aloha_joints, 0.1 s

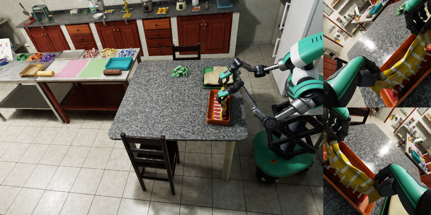R joints 58 19 -32 100 30 -97 25, 582 -93 970, -2 0 -100, 98 22 -2, 0, tips 17 46 121, 22 59 125, 3 58 125, -13 53 122, -28 55 109. L joints 59 25 -33 100 36 -93 23, 589 114 971, 0 0 -100, -96 26 0, 0, tips 16 -54 119, 23 -60 126, 4 -57 125, -13 -52 121, -27 -53 109. Torso joints 224. Base. Camera 633 1399 2109, 25 -69 -68, -97 -23 -13
[1.022, 0.431, -0.572, 1.749, 0.624, -1.620, 0.396, 0.00, 0.016, -0.054, 0.119, 0.023, -0.060, 0.126, 0.004, -0.057, 0.125, -0.013, -0.052, 0.121, -0.027, -0.053, 0.109, 1.005, 0.333, -0.554, 1.749, 0.520, -1.695, 0.431, 0.00, 0.017, 0.046, 0.121, 0.022, 0.059, 0.125, 0.003, 0.058, 0.125, -0.013, 0.053, 0.122, -0.028, 0.055, 0.109, 0.224, 0.000, 0.000, 0.000]

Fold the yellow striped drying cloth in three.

[1.038, 0.410, -0.585, 1.672, 0.611, -1.571, 0.369, 0.00, 0.020, -0.076, 0.105, 0.019, -0.036, 0.115, 0.005, -0.047, 0.120, -0.013, -0.052, 0.121, -0.027, -0.053, 0.109, 1.018, 0.319, -0.560, 1.672, 0.511, -1.636, 0.405, 0.00, 0.020, 0.073, 0.105, 0.020, 0.039, 0.116, 0.005, 0.048, 0.120, -0.013, 0.053, 0.122, -0.028, 0.055, 0.109, 0.224, 0.000, 0.000, 0.000]
